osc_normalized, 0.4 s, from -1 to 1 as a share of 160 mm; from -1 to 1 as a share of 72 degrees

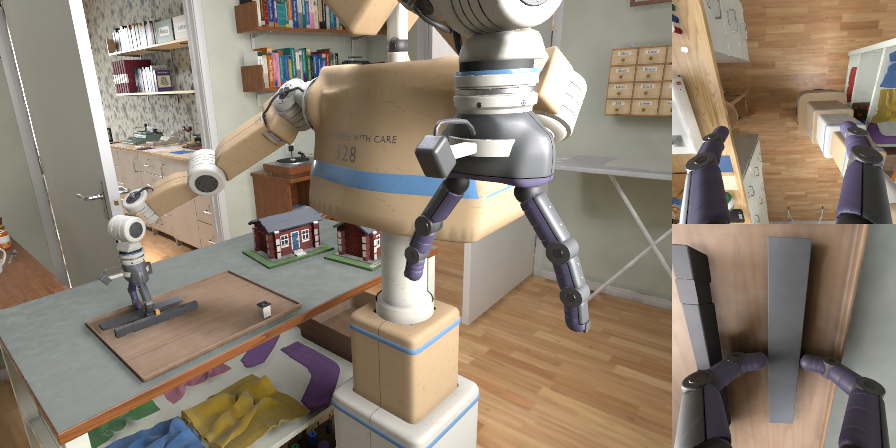R 345 -603 8, 0 0 -100, -5 -100 0, 35, tips 0 -26 130, 0 25 131. L 408 391 398, 0 0 -100, 0 -100 0, 126, tips 0 75 146, 0 -74 147. Base. Camera 750 562 575, -67 -68 -30, -70 71 -5

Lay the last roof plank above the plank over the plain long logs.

[-0.003, -0.005, 0.003, 0.000, 0.000, 0.000, 0.59, 0.000, 0.024, 0.000, 0.000, -0.034, -0.001, 0.000, 0.000, 0.000, 0.000, 0.000, 0.000, -1.00, 0.000, 0.000, 0.000, 0.000, 0.000, 0.000, 0.000, 0.000, 0.000]
